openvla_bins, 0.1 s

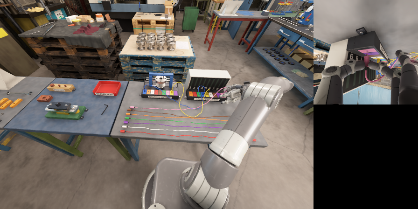R 540 -98 846, -65 4 76, -56 65 -51, 7, tips 0 -13 159, 30 92 177, 0 17 161, -30 92 177. Base. Camera 676, 0 -63 -77

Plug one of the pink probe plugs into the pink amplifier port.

128 129 129 129 129 127 0 128 128 128 128 128 128 128 128 128 128 128 128 128 128 128
